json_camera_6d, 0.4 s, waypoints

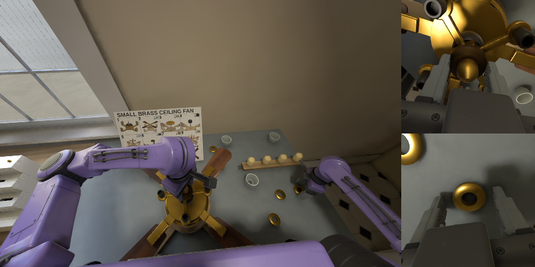R 477 264 636, 0 67 74, 41 -68 61, 67. L -56 185 446, 0 67 74, 52 -63 57, 49. Base. Camera 673, 0 -67 -75
{"right": {"position": [0.477, 0.264, 0.636], "rotation": [-0.913, -0.303, 0.271, 0.407, -0.678, 0.612], "gripper": 0.067}, "left": {"position": [-0.056, 0.185, 0.446], "rotation": [-0.852, -0.389, 0.351, 0.524, -0.635, 0.568], "gripper": 0.049}, "base": [0.000, 0.000, 0.000]}

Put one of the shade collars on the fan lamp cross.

{"right": {"position": [0.478, 0.271, 0.643], "rotation": [-0.913, -0.303, 0.273, 0.408, -0.677, 0.612], "gripper": 0.027}, "left": {"position": [-0.061, 0.152, 0.416], "rotation": [-0.902, -0.320, 0.289, 0.432, -0.672, 0.601], "gripper": 0.049}, "base": [0.000, 0.000, 0.000]}
